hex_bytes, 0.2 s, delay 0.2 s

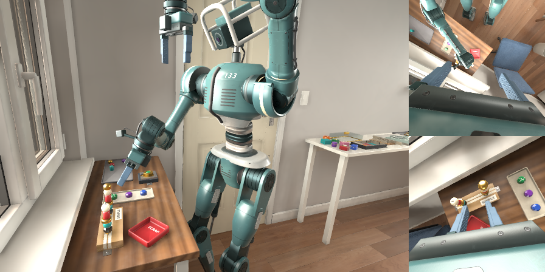R -262 347 684, -49 86 -13, -14 7 99, 39. L -91 -48 716, 0 100 0, 66 0 -75, 110. Base. Camera 1287, 1 26 97, 100 -4 0

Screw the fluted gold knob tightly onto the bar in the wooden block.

90BA048937F37B4AB4A63800800800800800800000800800800
